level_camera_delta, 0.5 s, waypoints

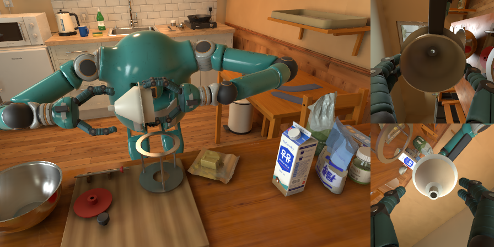R -224 309 621, 97 6 22, -11 -74 66, 96, tips 0 -58 146, 12 54 147, -12 55 147. L -110 302 645, -97 1 -23, 1 100 -1, 102, tips 0 61 146, 12 -58 147, -12 -58 147. Base. Camera 609, -1 50 87, 100 3 0

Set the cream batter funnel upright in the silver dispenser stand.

R446553505463492542465t500514499i500476484m500478486 L511459504497501472485t500486501i500511501m500511501 B500500500
